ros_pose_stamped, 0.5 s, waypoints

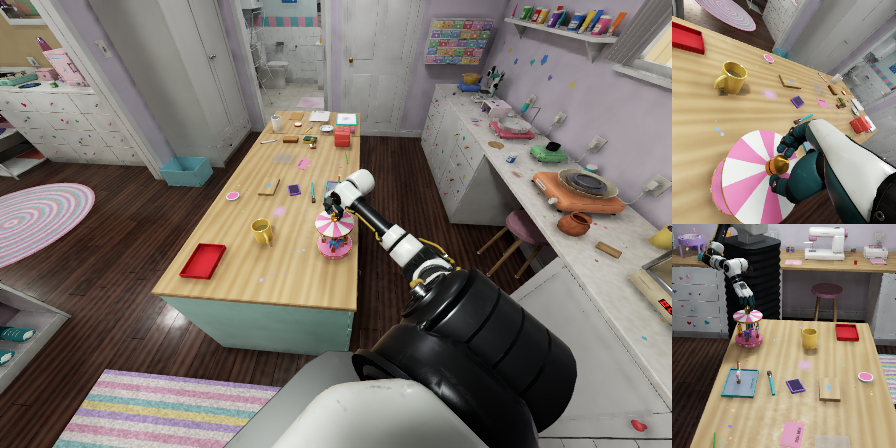R 501 -480 203, 0 0 -100, 100 -8 0, 33, tips 16 23 124, 24 70 125, 6 71 125, -10 41 63, -22 40 57. Base. Head -44 47. Camera 48 -58 803, 50 -47 -73, -69 -72 0
pose: {position: {x: 0.5006, y: -0.4805, z: 0.2029}, orientation: {x: -0.735, y: -0.678, z: 0.002, w: 0.002}}
gripper: {position: 0.0328}
thumb: {thumb_x: 0.0156, thumb_y: 0.0228, thumb_z: 0.1240}
index: {index_x: 0.0239, index_y: 0.0703, index_z: 0.1250}
middle: {middle_x: 0.0064, middle_y: 0.0708, middle_z: 0.1253}
ring: {ring_x: -0.0099, ring_y: 0.0408, ring_z: 0.0628}
little: {little_x: -0.0219, little_y: 0.0396, little_z: 0.0569}
base: {forward: 0.0000, left: 0.0000, turn_left: 0.000}
head: {pan: -0.762, tilt: 0.813}

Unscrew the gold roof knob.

pose: {position: {x: 0.5014, y: -0.4804, z: 0.2021}, orientation: {x: -0.976, y: -0.218, z: 0.000, w: 0.004}}
gripper: {position: 0.0329}
thumb: {thumb_x: 0.0155, thumb_y: 0.0229, thumb_z: 0.1240}
index: {index_x: 0.0239, index_y: 0.0704, index_z: 0.1250}
middle: {middle_x: 0.0066, middle_y: 0.0714, middle_z: 0.1252}
ring: {ring_x: -0.0099, ring_y: 0.0408, ring_z: 0.0654}
little: {little_x: -0.0208, little_y: 0.0396, little_z: 0.0593}
base: {forward: -0.0002, left: -0.0001, turn_left: 0.000}
